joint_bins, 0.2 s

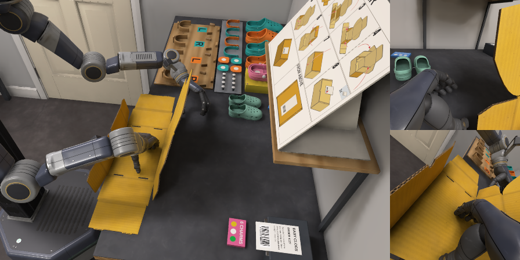R joints 9 39 -27 70 50 -89 -67, 525 -43 798, 5 -2 -100, 4 100 -1, 86, tips 15 -4 124, 21 97 126, 5 98 125, -12 98 122, -27 98 105. L joints 17 45 4 40 63 -67 -31, 670 190 814, 3 -76 -65, -98 11 -17, 62, tips 15 -9 124, 21 -85 126, 4 -85 125, -12 -86 122, -27 -88 109. Torso joints 532. Base. Camera 759 -646 1618, -6 68 -73, 99 12 2

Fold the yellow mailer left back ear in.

129 127 128 125 127 131 125 229 128 128 128 128 128 128 128 128 128 128 128 128 128 128 128 124 119 127 141 127 126 133 164 128 128 128 128 128 128 128 128 128 128 128 128 128 128 128 128 128 128 128
